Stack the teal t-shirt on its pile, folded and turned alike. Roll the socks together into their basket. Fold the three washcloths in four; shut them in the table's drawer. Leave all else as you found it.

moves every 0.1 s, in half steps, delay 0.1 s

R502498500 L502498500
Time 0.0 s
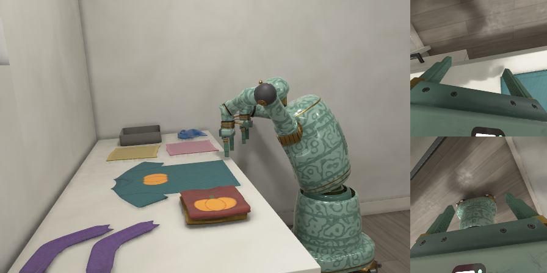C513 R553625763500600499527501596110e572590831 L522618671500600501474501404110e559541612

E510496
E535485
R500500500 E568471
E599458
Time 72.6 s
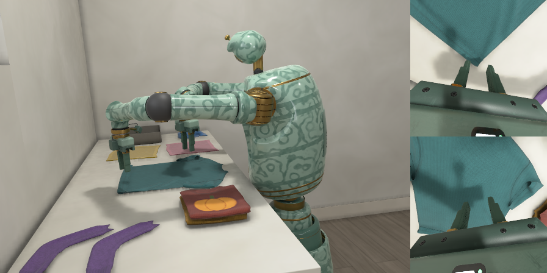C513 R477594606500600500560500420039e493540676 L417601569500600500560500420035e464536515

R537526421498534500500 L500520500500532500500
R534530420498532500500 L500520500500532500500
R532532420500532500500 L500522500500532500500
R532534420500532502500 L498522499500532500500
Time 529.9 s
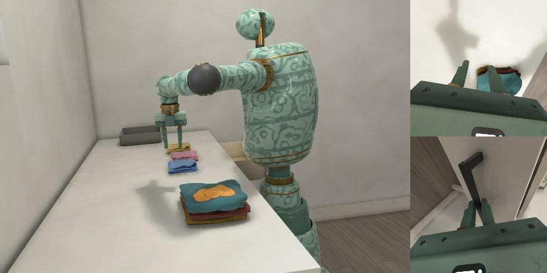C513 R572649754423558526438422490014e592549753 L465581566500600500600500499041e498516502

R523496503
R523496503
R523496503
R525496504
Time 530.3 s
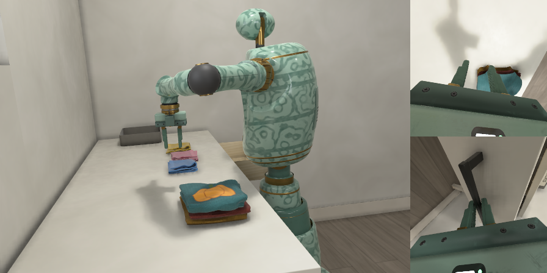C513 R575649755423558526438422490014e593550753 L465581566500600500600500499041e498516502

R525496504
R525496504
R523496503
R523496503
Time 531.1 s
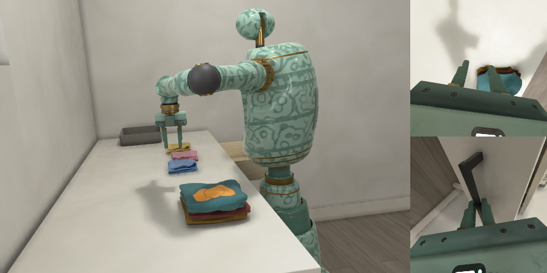C513 R580649755423558526438422490014e595551752 L465581566500600500600500499041e498516502

R523496503
R523496503
R525496504
R525496504
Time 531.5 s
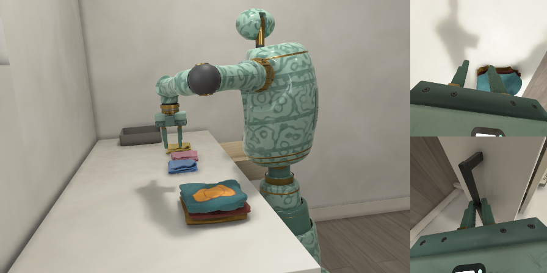C513 R582649756423558526438422490014e595551751 L465581566500600500600500499041e498516502

R525496504
R523496503
R523496503
R525496504
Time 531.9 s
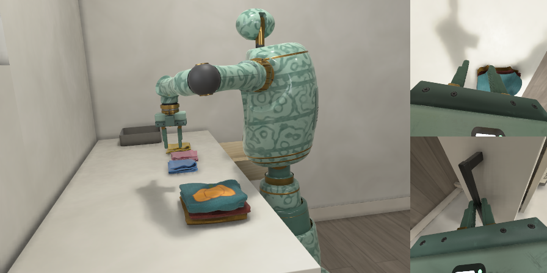C513 R585649756423558526438422490014e596552751 L465581566500600500600500499041e498516502

R525498504
R523498503
R519498503
hold
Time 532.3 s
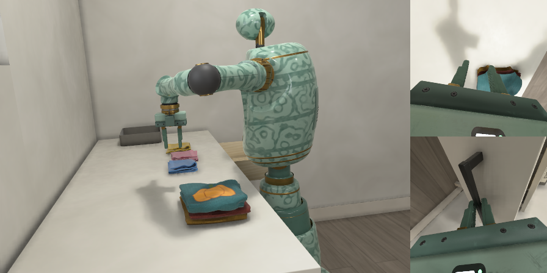C513 R587649756423558526438422490014e597553750 L465581566500600500600500499041e498516502

hold
R511498501500500496510
R511496501500502496515
R517492497500502496500
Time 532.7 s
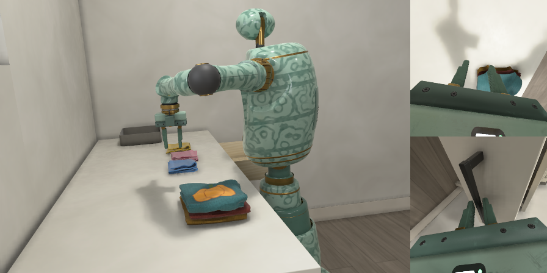C513 R588649757424559526437423491029e597553750 L465581566500600500600500499041e498516502

R520486492
R530472490
R534458490500500500506
R520446501
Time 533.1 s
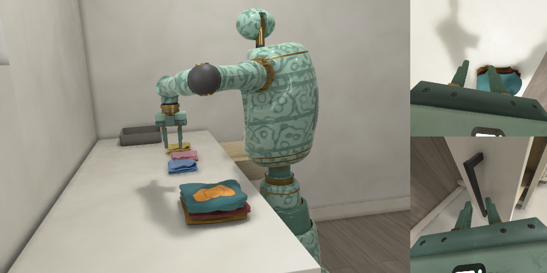C513 R594644755425560527436424491035e599550751 L465581566500600500600500499041e498516502

R501440512500500500504
R487436518
R481436520501500498503
R478438518502500496500
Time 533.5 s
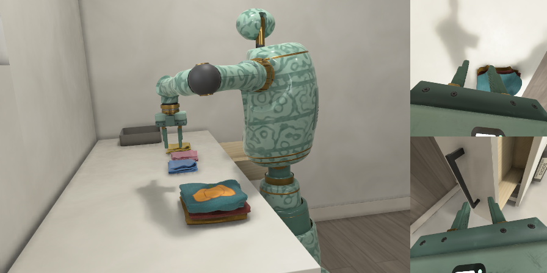C513 R594631757425561527435424491042e598540755 L465581566500600500600500499041e498516502

R474442516500500496503
R467448512500500496500
R462452510501500494500
R467462508501500494500
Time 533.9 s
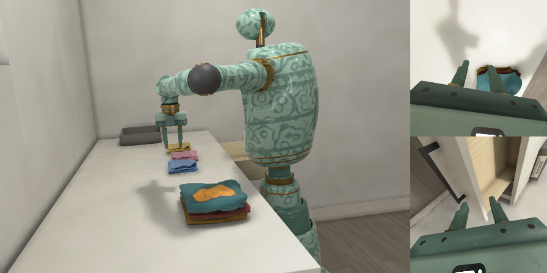C513 R587620760428564527432427491045e594524759 L465581566500600500600500499041e498516502

R476474504
R487486503501498498500
hold
hold
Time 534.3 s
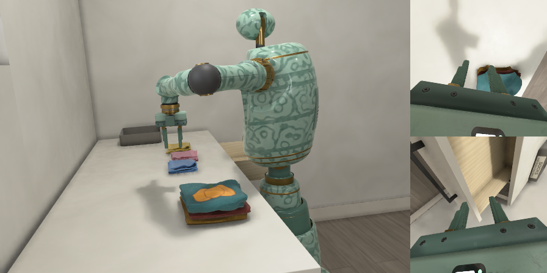C513 R583615761430566527430429490045e592514759 L465581566500600500600500499041e498516502

hold
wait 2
R499500502500502500500
R495500511504506502500
R487502521508510502500
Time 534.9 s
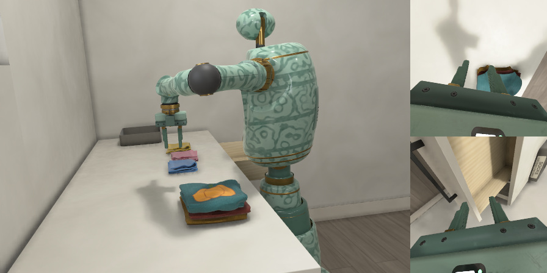C513 R583615762430565528430429490045e592514759 L465581566500600500600500499041e498516502

R480502530512514504500
R477502542514520503500
R474500552516526504500
R471498557519530503500
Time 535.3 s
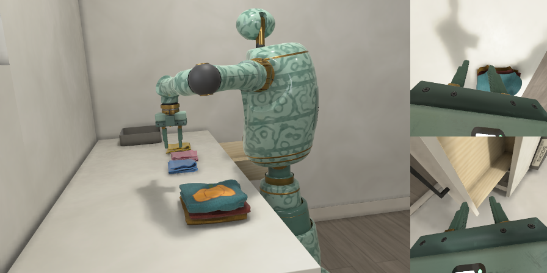C513 R579615769433561542430429493045e592515759 L465581566500600500600500499041e498516502

R472498560519536503500
R476496562519540503500
R479496559515546501500
R482496554512550499500
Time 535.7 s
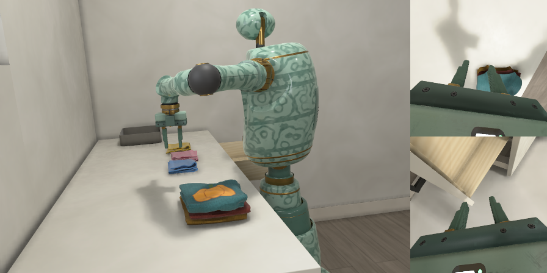C513 R573615782446553566431427502045e592515759 L465581566500600500600500499041e498516502

R488498546507552499500
R492500534503554499500
R492504521496556498500
R493506505488554496500e505504498 Le501500498
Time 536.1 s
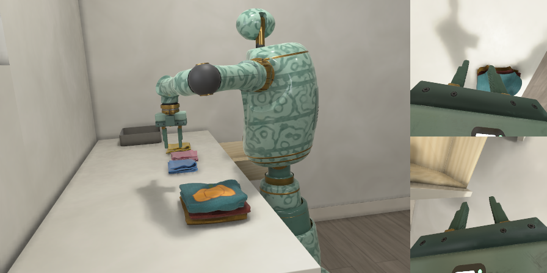C513 R570615791476551583436427526045e591516760 L465581566500600500600500499041e498516502

R491506496484552492500e503502499
R487504491479546487500e503502499
R482500491476536481500e505504498
R476496490471528478500e510500498
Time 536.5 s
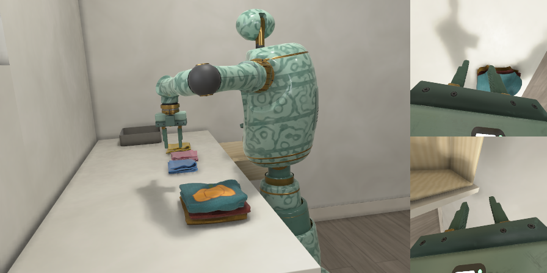C513 R567616790508562578446437556045e592517759 L465581566500600500600500499041e498517502

R470494485462520481500e508502497
R459492475457514487500e505500498
R450490466454508493500e510504498
R442488460453502501500e505504498
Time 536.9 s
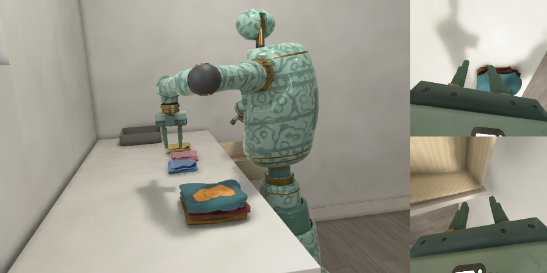C513 R559614786525579556448462577045e594517759 L465580566500600500600500499041e498516502

R436482454453498505500e507504499
R432476452454494511500e510504498
R430474452459490515500e505506498
R435470456462488517500e507504499
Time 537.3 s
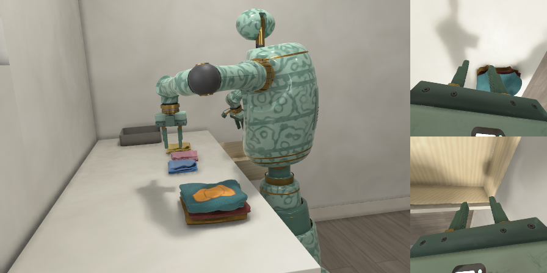C513 R545610776519594527447486584045e595518759 L465581566500600500600500499041e498516502

R442468460467488517500e505504498
R448470465471490517500e503502499
R458474472477490515500e504504500
R468478479483492512500
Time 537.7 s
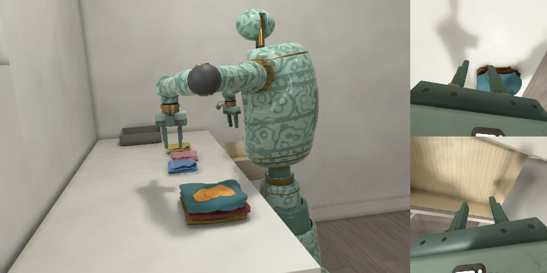C513 R533603768505600506441498580045e596519758 L465581566500600500600500499041e498517502

R479484487489496508500
R490492493496498504500
hold
hold
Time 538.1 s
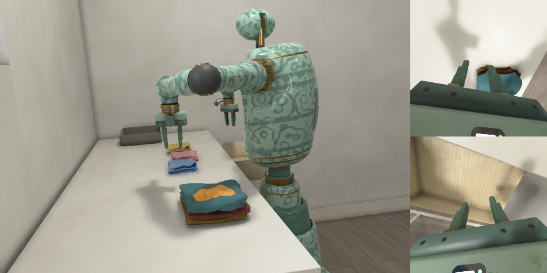C513 R529600766500600500438500578045e596519758 L465581566500600500600500499041e498516502

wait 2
R479498492498504499500
R455500482498508499500
R430500474496512498500
R417500469495516497500
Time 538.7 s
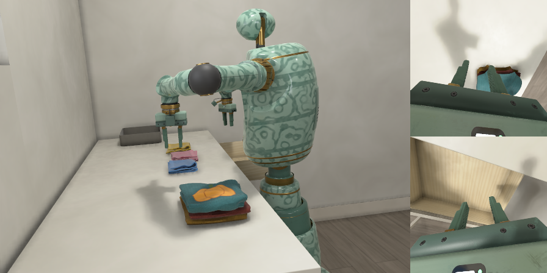C513 R525600764500600499440501580045e592520759 L465581566500600500600500499041e499516502

R411500464494518499500
R409500463496516500500
R409500463496516498500
R410500461495518497500
